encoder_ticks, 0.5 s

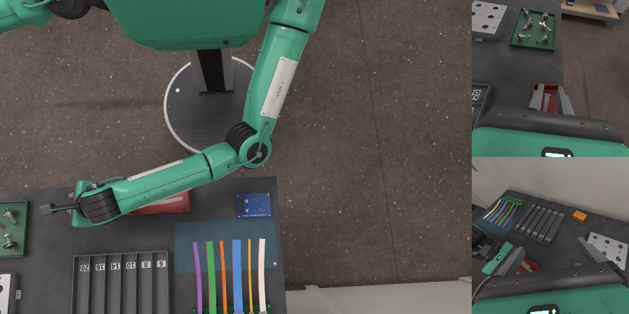R joints 33 78 -16 104 -83 64 -18, 603 -472 1116, 62 41 -67, 57 -82 2, 110. L joints 58 -17 -66 66 -113 63 -27, 518 -372 932, -7 -71 -70, -100 9 1, 27. Torso joints 637. Camera 559 76 1729, -18 0 -98, 5 100 0
2425,2940,1872,3232,1105,2774,1845,110,2708,1855,1302,2800,758,2761,1741,27,637

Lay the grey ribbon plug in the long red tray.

2425,2941,1872,3231,1106,2773,1844,110,2698,2014,1358,3015,797,2833,1780,27,636
